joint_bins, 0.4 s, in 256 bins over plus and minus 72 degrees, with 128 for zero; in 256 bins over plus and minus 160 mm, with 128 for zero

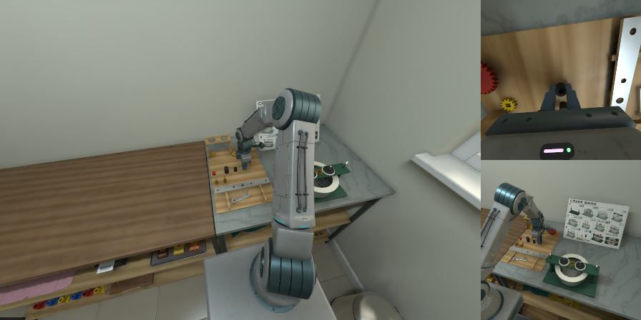R joints 23 42 25 102 -25 42 108, 577 -38 30, -1 0 -100, -100 4 1, 19. Torso joints 534. Base. Head -14 46. Camera 2 130 697, 68 -17 -72, -25 -97 0

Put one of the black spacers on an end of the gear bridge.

139 112 133 137 135 134 118 26 128 128 128 128 128 128
